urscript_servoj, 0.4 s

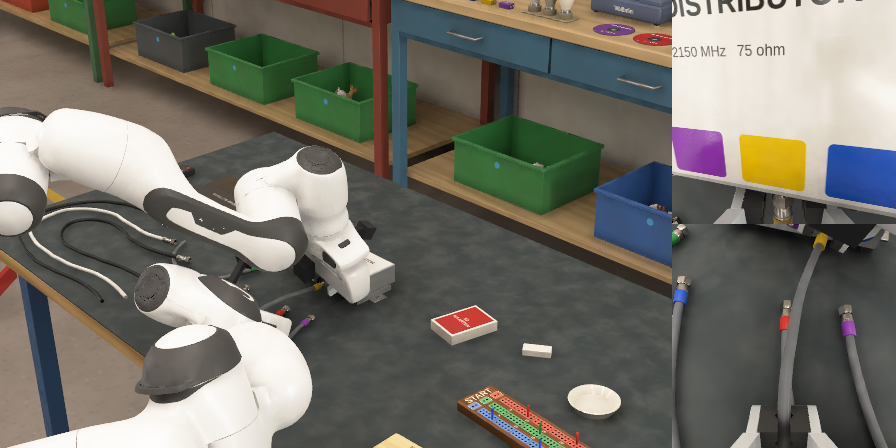R joints 162 -82 -106 98 -138 46 -103, 653 126 36, 69 40 -60, 50 -86 0, 6. L joints 33 56 -24 66 1 57 29, 816 174 36, 15 29 -95, 20 -95 -26, 21. Camera 48 -1336 968, 42 80 -44, 88 -48 -3
servoj([2.8269, -1.4260, -1.8466, 1.7081, -2.4046, 0.8098, -1.7945]) # right
rq_move(235) # right
servoj([0.5685, 0.9733, -0.4185, 1.1569, 0.0186, 1.0024, 0.4989]) # left
rq_move(189) # left

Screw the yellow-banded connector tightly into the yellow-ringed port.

servoj([2.8272, -1.4271, -1.8471, 1.7050, -2.4088, 0.8073, -1.7932]) # right
rq_move(244) # right
servoj([0.3450, 0.7963, -0.1549, 1.4602, 0.4577, 0.6157, 0.1491]) # left
